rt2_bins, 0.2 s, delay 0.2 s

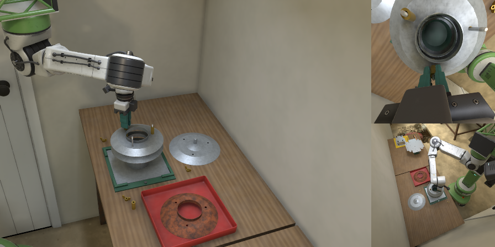R 612 -89 170, 0 0 -100, -85 -53 0, 13. Base. Camera 5 -1142 1044, 54 61 -58, 78 -63 6

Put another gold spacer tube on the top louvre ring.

0 128 128 128 128 128 128 182 128 128 128
